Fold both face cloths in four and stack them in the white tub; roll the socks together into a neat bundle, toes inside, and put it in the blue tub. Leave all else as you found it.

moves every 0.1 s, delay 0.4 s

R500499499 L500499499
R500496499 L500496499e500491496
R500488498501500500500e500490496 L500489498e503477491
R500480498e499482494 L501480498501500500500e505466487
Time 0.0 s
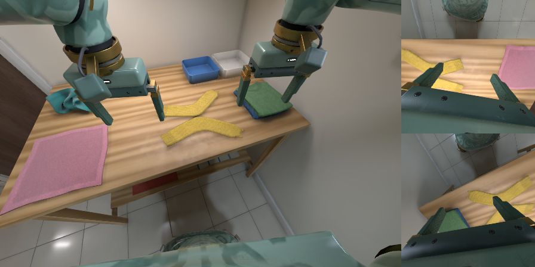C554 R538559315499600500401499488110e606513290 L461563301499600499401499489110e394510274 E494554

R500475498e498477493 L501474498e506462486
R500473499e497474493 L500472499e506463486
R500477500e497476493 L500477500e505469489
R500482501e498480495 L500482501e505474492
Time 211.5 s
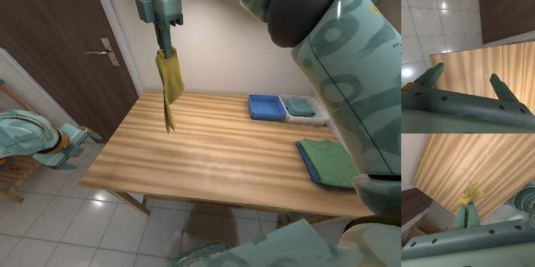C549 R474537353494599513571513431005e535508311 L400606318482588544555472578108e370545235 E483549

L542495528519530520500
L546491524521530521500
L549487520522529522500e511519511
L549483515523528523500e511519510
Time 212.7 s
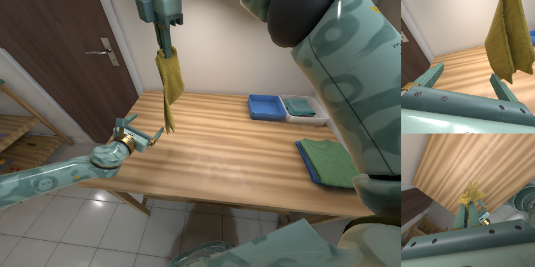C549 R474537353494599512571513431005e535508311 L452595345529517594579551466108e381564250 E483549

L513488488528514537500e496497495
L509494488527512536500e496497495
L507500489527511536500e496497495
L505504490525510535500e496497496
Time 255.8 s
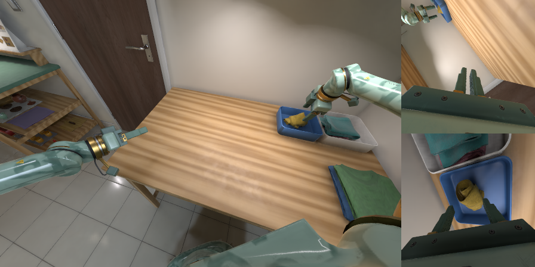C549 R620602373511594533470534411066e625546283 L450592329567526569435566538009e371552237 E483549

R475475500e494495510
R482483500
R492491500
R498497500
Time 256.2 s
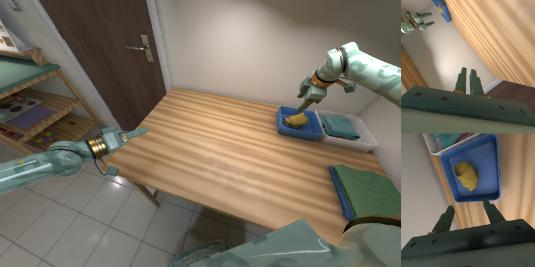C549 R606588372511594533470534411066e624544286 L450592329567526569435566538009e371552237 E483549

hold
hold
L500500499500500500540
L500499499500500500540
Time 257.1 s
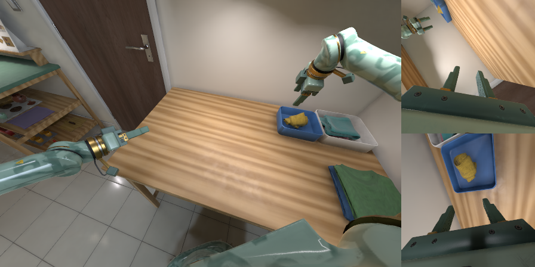C549 R601584372510594532470534411066e622543288 L450592329567526569435566538049e371552237 E483549

hold
hold
hold
hold
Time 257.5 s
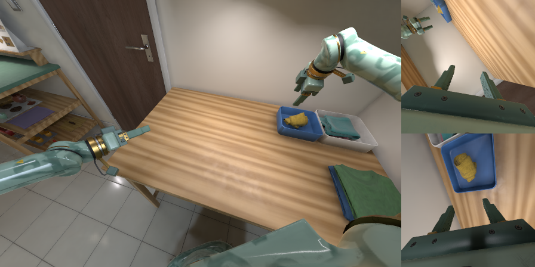C549 R601584372510594532470534411066e622543288 L450592329567526569435566538060e371551237 E483549

hold
hold
hold
hold
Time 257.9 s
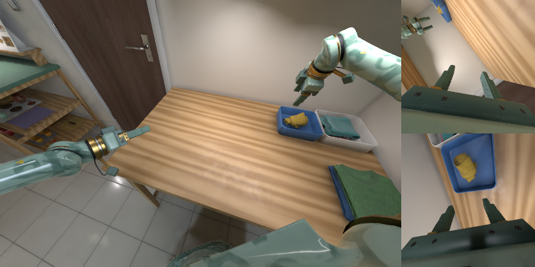C549 R601584372510594532470534411066e622543288 L450592329567526569435566538060e371551237 E483549

done
